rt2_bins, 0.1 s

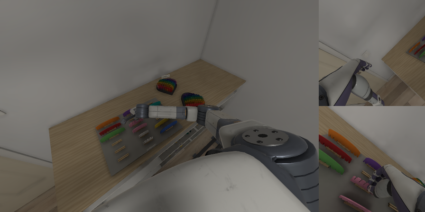R 547 -71 58, 0 0 -100, 99 15 0, 0, tips 16 43 124, 22 55 123, 4 55 125, -10 41 67, -21 38 63. L 357 513 489, 0 0 -100, -100 0 0, 96, tips 15 12 123, 21 -106 124, 4 -106 125, -13 -107 122, -28 -104 102. Base. Head -26 50. Camera 118 -34 688, 57 -28 -77, -44 -90 0

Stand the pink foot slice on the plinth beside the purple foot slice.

0 128 128 128 128 128 128 255 128 127 128 128 128 128 128 128 128 128 128 128 128 128 128 128 128 128 128 128 128 0 128 128 128 128 128 128 128 128 128 128 128 128 128 128 128 128 128 128 128 128
